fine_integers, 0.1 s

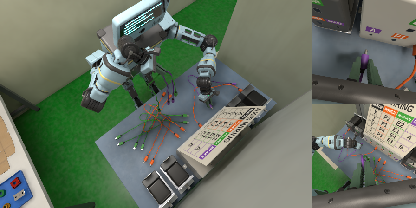R 434 -80 546, 40 47 -79, 77 -64 0, 5. L 606 193 67, 50 0 -87, -1 -100 0, 16. Base. Camera 807 -381 1198, -37 23 -90, 64 76 -7
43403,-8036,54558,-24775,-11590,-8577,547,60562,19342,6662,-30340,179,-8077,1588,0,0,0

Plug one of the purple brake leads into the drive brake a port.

43360,-8007,54640,-24793,-11556,-8582,20,62433,18248,5079,-30317,17,-8074,0,22,-2,-3
